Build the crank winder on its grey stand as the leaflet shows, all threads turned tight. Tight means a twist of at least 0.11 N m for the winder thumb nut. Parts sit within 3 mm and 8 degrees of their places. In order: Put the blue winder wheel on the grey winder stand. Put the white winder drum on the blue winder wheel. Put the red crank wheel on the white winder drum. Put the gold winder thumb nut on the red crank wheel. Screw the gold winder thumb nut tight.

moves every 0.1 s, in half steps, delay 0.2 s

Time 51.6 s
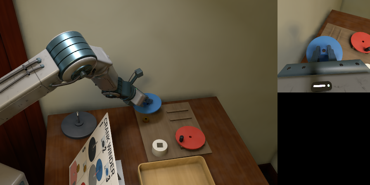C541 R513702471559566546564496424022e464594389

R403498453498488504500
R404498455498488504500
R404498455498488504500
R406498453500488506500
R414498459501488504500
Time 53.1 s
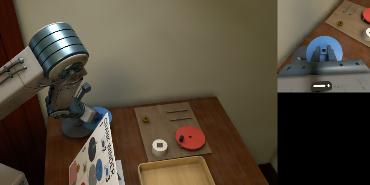C541 R468701449544570555579499439022e462584377

R433502542e489516556
R427504548
R430506545
R449510533
R471516518
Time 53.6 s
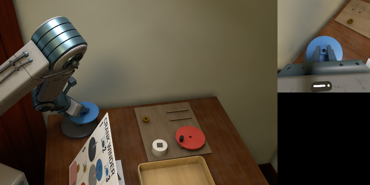C541 R451702460544570555579499439022e459587392

R487516506
R496512501
hold
R500502500
hold
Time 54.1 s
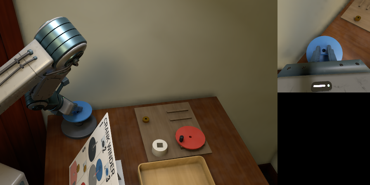C541 R447705462544570555579499439022e458591397

hold
R500502500
R500506500
R500510500
R500510500
R500510500
R500512500
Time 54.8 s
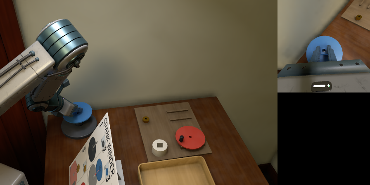C541 R447707462544570556579499439022e459593398

R500512500
R500510500
R499508499
R500500500
hold
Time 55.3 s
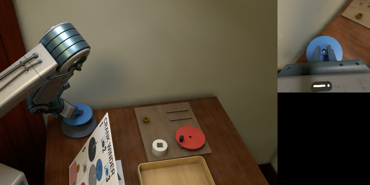C541 R447710462544570555579499439022e460596399

hold
hold
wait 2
R499496499
hold
R500496500
